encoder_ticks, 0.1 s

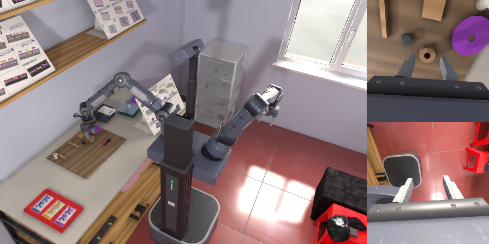R joints -16 -11 -29 112 -26 74 -6, 295 -365 306, 0 0 -100, -1 -100 0, 62. L joints 97 41 -28 74 33 54 -38, -135 686 62, 0 0 -100, 100 8 0, 52. Torso joints 536. Base. Camera -1192 -511 1441, 69 33 -64, 46 -89 4
1864,1918,1717,3326,1752,2896,1979,62,3149,2518,1733,2885,2428,2658,1620,52,536,0,0,2048

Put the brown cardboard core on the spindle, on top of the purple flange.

1864,1918,1718,3325,1752,2897,1980,62,3144,2531,1724,2884,2444,2652,1612,52,535,0,0,2048
